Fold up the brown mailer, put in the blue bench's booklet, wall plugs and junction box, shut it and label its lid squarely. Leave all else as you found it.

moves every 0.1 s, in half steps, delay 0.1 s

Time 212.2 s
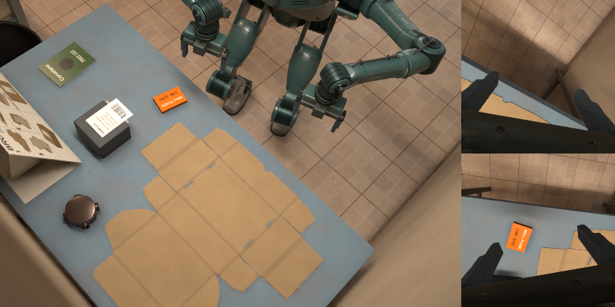C564 R506799467499600500591501458110e464756529 L587810427500600500591500458110e655764456

hold
R500496500 L500496500
R500488500e500488500 L500488500e500488500
R500476500e500476500 L500476500e500474500
R500466500e500464500 L500464500e500464500
R500456500e500458500 L500456500e500460500
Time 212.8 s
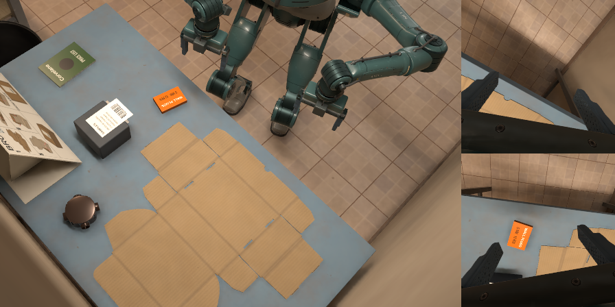C564 R506795467499600500591501458110e464753529 L587806427500600500591500458110e655762456

R500446500e502452499 L500448500e498454501
R500450500e502454499 L500452500e500454500
R500456500e500456500 L500454500e500456500
R500458500e500458500 L500458500e500458500
R500460500e500460500 L500460500e500460500
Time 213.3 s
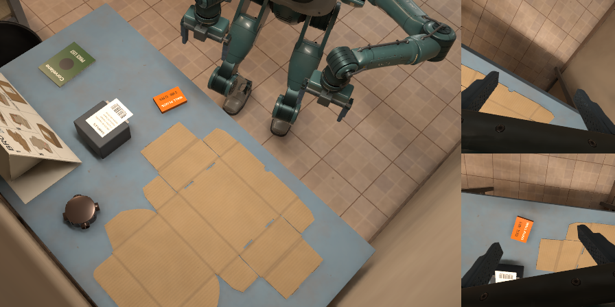C564 R506782467499600500591501458110e465741529 L587793427500600500591500458110e655750456

R500460500e500460500 L500460500e500460500
R500458500e500458500 L500458500e500458500
R500460500e500460500 L500460500e500460500
R500460500e500460500 L500462500e500460500
R500460500e500460500 L500460500e500460500
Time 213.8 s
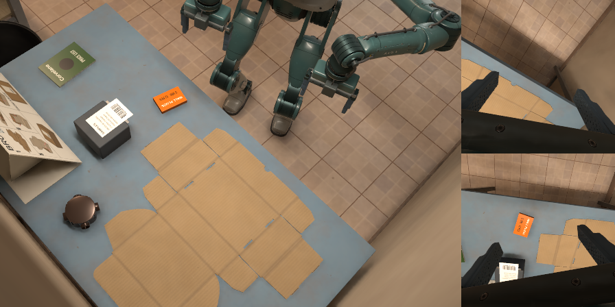C564 R506771467499600500591501458110e465730529 L587782427500600500591500458110e655739456

R500460500e500460500 L500460500e500460500
R500462500e500460500 L500462500e500460500
R500462500e500460500 L500462500e500460500
R500462500e500460500 L500462500e500460500
R500460500e500460500 L500460500e500460500
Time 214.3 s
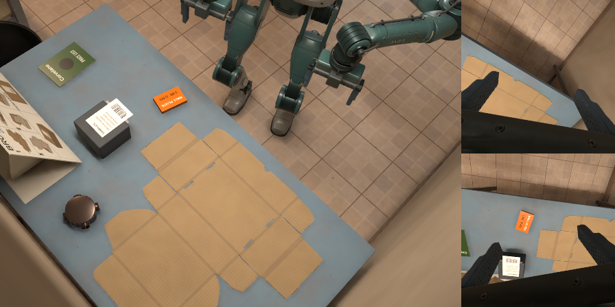C564 R506760467499600500591501458110e465720529 L587772427500600500591500458110e655728456

R500466500e498464501 L500464500e500462500
R500474500e497468499 L500474500e502466499
R500486500e498480501 L500488500
hold
hold
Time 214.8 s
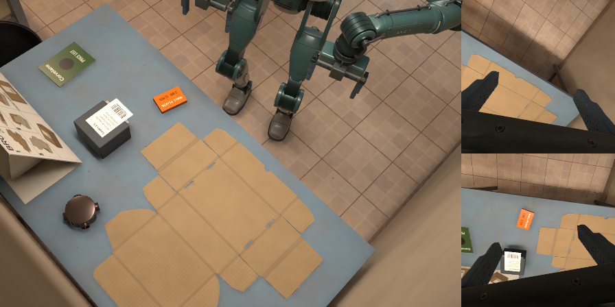C564 R506754467499600500591501458110e464711529 L587765427500600500591500458110e655719456

hold
hold
hold
R500500500 B503501498
B511505493
B523509486
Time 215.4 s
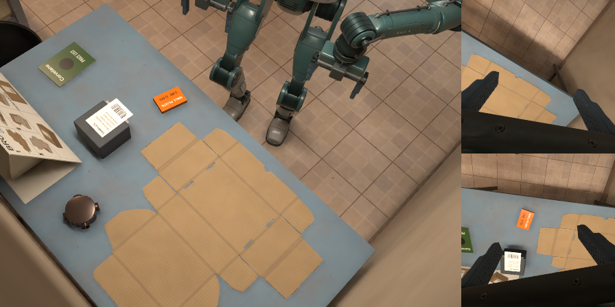C564 R506754467499600500591501458110e464711529 L587765426500600500591500458110e655719456

B535513479
B544517473
B552520468
B557521465
B561522463
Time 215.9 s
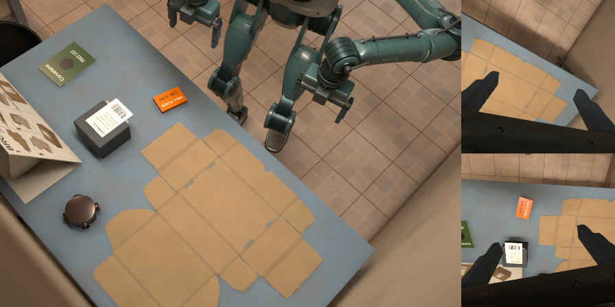C564 R497754453499600500587501450110e460711518 L574765406500600500587500451110e644719430

B562523462
B561523462
B558521464
B551519469
B543516474
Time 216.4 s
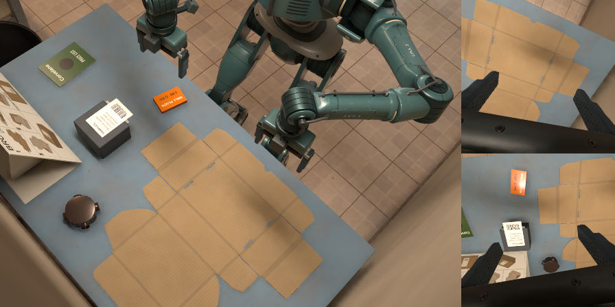C564 R478754431499600500579501439110e451711501 L548765373500600500579500439110e621719388

B534513479
B523509485
B512505492
hold
hold
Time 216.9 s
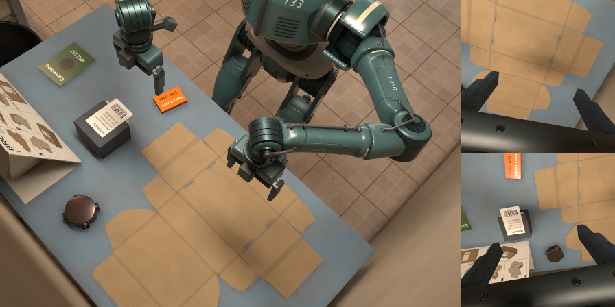C564 R467754421499600500575501433110e445711492 L533765358500600500575500434110e607719368

hold
hold
hold
hold
hold
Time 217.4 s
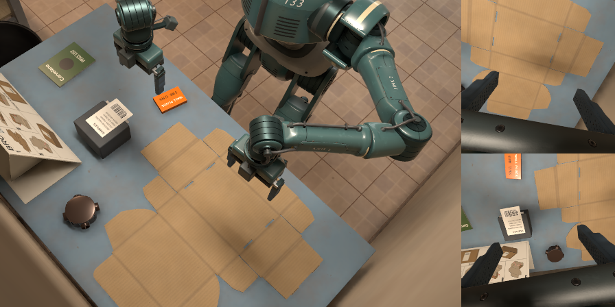C564 R468754421499600500575501434110e446711492 L533765359500600500575500434110e607719368

E493504
E478513
E465520
E467519
hold
hold
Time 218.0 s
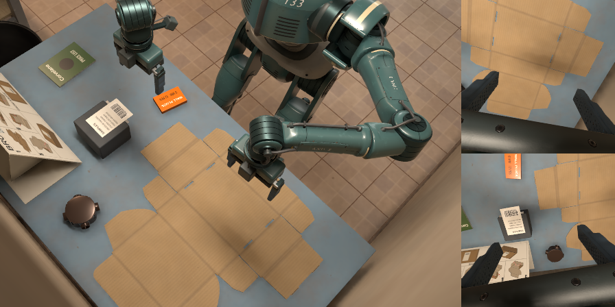C564 R468754421499600500575501433110e445711492 L533765359500600500575500434110e607719368

hold
hold
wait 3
R501500499
R506504497500502497500
R513510493497506494500
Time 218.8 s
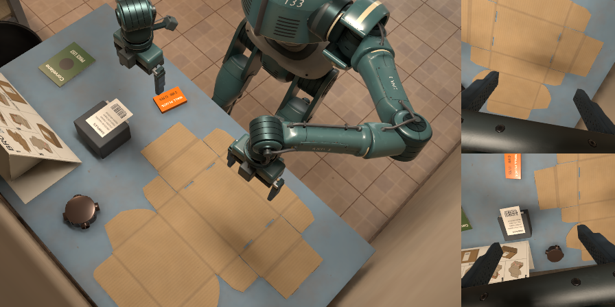C564 R468754421499600500575501433110e446711492 L533765359500600500575500434110e607719368

R522514488495512488500
R530520483495516483500e499508496
R539524477494520479500e500506494
R549526473495526474500e499514493
R558528471495532469500e497518494
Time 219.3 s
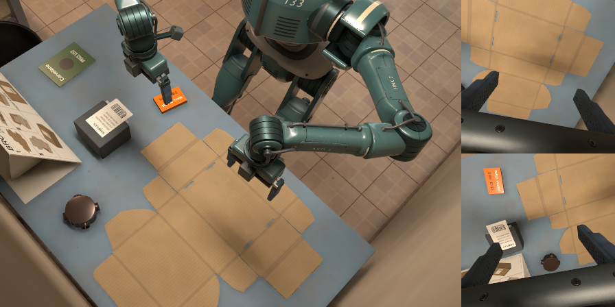C564 R476759417513599495564487424110e445713491 L533765359500600500575500434110e607719368

R565528467496538463500e497520491
R572526463499544457500e497522491
R578524460502550452500e499526487
R578520458508556446500e499530487
R577516456513560441500e499532487
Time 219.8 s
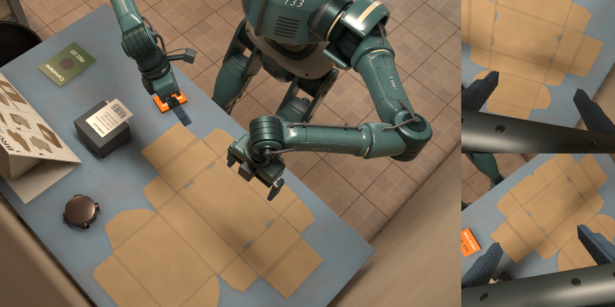C564 R494766407545588483521471407110e445718488 L533765359500600500575500434110e607719368

R574510450518566437500e497534491
R568506447525570433500e499536490
R559506443532574429500e500538489
R547506439537576425500e502542487
R532510437544580421500e502542490
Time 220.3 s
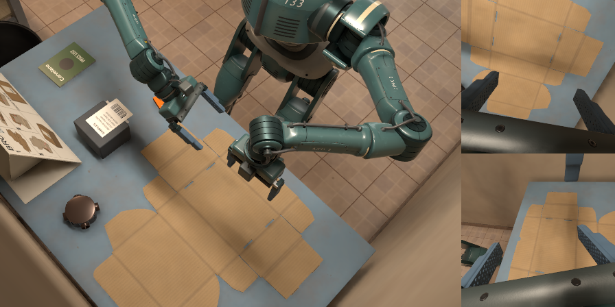C564 R513768393572558461450503413110e445727485 L533765359500600500575500434110e607719368

R515516437548582417500e500544492
R497528438553582416500
R482542443556584413500
R468556448557584411500
R458566457554584414500
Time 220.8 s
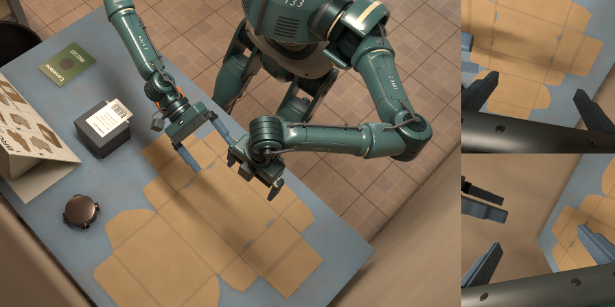C564 R514775377562530428441579482110e446738482 L533765359500600500575500434110e607719368

R452570466551584417500
R454564474547582424500e512534489
R458554482541580429500e516522479
R464544490538576438500e518518478
R473540500536572445500e519516477
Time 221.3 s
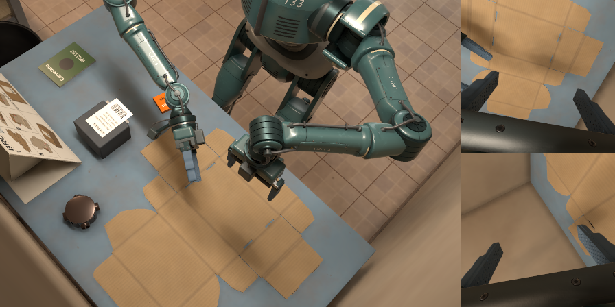C564 R502791369522535409520590540110e449749479 L534765359500600500575500434110e607720368

R480540513534568452500
R491542525537562457500
R499544540540558463500
R508546550539554469500
R513544559539548475500
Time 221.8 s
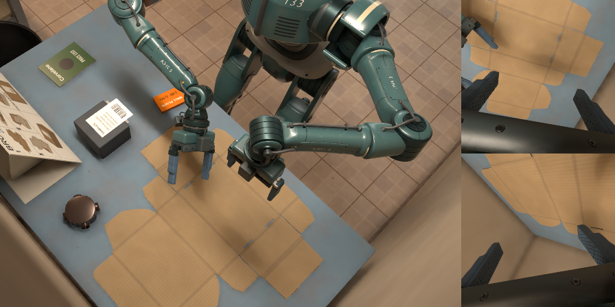C564 R499801374493560420571559538110e454754474 L533765359500600500575500434110e607719368

R518538563539542477500
R519532564537538482500
R519526564536536486500e516506485
R520522566534532487500e515504486
R519516562532532487500e512504489
